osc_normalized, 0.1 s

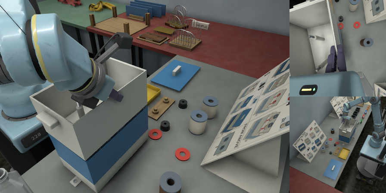R 494 58 249, -3 61 -79, 100 4 0, 3. Camera 756 -162 516, -50 60 -63, 78 63 -2

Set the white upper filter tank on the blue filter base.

[0.001, 0.001, -0.015, 0.000, 0.000, 0.000, 1.00]
